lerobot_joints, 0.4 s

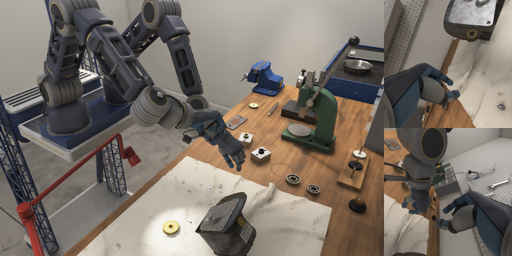R joints 11 34 0 92 -102 -55 44, 801 -86 249, 41 24 -88, 28 88 37, 8, tips 12 24 105, 13 54 105, 5 37 62, -8 34 55. L joints -5 44 14 101 42 -22 -56, 823 -7 105, 27 14 -95, -93 28 -22, 7, tips 13 -25 105, 13 -53 105, 5 -37 62, -8 -34 56. Torso joints 625. Camera 1123 -674 704, -48 70 -54, 83 56 -1
{"right_j1.pos": 10.7, "right_j2.pos": 34.4, "right_j3.pos": 0.0, "right_j4.pos": 92.4, "right_j5.pos": -102.0, "right_j6.pos": -55.3, "right_j7.pos": 43.6, "right_grip.pos": 11, "right_thumb_x.pos": 12.3, "right_thumb_y.pos": 24.1, "right_thumb_z.pos": 104.7, "right_index_x.pos": 12.9, "right_index_y.pos": 53.8, "right_index_z.pos": 105.1, "right_middle_x.pos": 5.2, "right_middle_y.pos": 36.6, "right_middle_z.pos": 62.3, "right_ring_x.pos": -8.3, "right_ring_y.pos": 33.8, "right_ring_z.pos": 55.4, "left_j1.pos": -4.8, "left_j2.pos": 44.3, "left_j3.pos": 13.8, "left_j4.pos": 100.9, "left_j5.pos": 41.5, "left_j6.pos": -21.6, "left_j7.pos": -55.7, "left_grip.pos": 9, "left_thumb_x.pos": 12.9, "left_thumb_y.pos": -25.4, "left_thumb_z.pos": 104.5, "left_index_x.pos": 13.2, "left_index_y.pos": -53.5, "left_index_z.pos": 105.4, "left_middle_x.pos": 5.1, "left_middle_y.pos": -36.6, "left_middle_z.pos": 62.3, "left_ring_x.pos": -8.4, "left_ring_y.pos": -33.9, "left_ring_z.pos": 56.0, "t1.pos": 625.5}

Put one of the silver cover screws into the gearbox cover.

{"right_j1.pos": 10.9, "right_j2.pos": 33.9, "right_j3.pos": 1.9, "right_j4.pos": 94.6, "right_j5.pos": -94.5, "right_j6.pos": -54.9, "right_j7.pos": 53.3, "right_grip.pos": 11, "right_thumb_x.pos": 12.4, "right_thumb_y.pos": 23.9, "right_thumb_z.pos": 104.7, "right_index_x.pos": 12.5, "right_index_y.pos": 54.0, "right_index_z.pos": 105.1, "right_middle_x.pos": 5.2, "right_middle_y.pos": 36.5, "right_middle_z.pos": 62.3, "right_ring_x.pos": -8.3, "right_ring_y.pos": 33.8, "right_ring_z.pos": 55.5, "left_j1.pos": -6.8, "left_j2.pos": 45.0, "left_j3.pos": 14.0, "left_j4.pos": 107.1, "left_j5.pos": 30.0, "left_j6.pos": -30.1, "left_j7.pos": -59.3, "left_grip.pos": 9, "left_thumb_x.pos": 12.9, "left_thumb_y.pos": -24.9, "left_thumb_z.pos": 104.6, "left_index_x.pos": 13.1, "left_index_y.pos": -53.9, "left_index_z.pos": 105.5, "left_middle_x.pos": 5.0, "left_middle_y.pos": -36.6, "left_middle_z.pos": 62.2, "left_ring_x.pos": -8.2, "left_ring_y.pos": -34.1, "left_ring_z.pos": 55.2, "t1.pos": 625.5}
